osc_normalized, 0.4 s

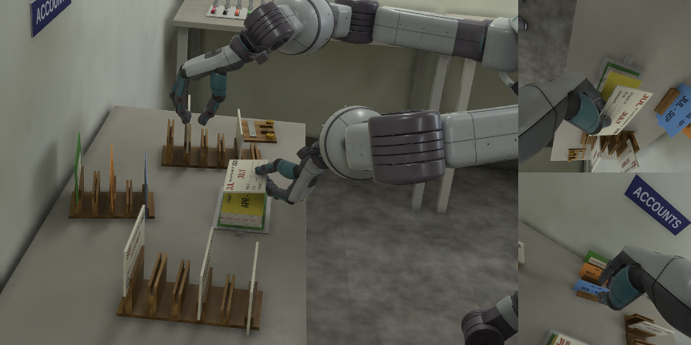R 873 6 252, 13 1 -99, 99 0 13, 15, tips 21 40 153, 34 75 154, 9 76 154. L 714 -54 94, 79 -59 -17, 17 -5 98, 0, tips 22 -47 152, 31 -65 155, 7 -67 154. Base. Camera 710 1671 907, 1 -91 -42, -100 -5 8

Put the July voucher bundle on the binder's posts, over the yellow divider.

[0.000, 0.000, 0.000, 0.000, 0.000, 0.000, 0.74, 0.000, 0.000, 0.000, 0.000, 0.000, 0.000, 0.000, 0.000, 0.000, 0.015, -0.015, -0.050, 0.000, 0.007, 0.001, 1.00, 0.000, 0.000, 0.000, 0.000, 0.000, 0.000, 0.000, 0.000, 0.000, 0.000, 0.000, 0.000]
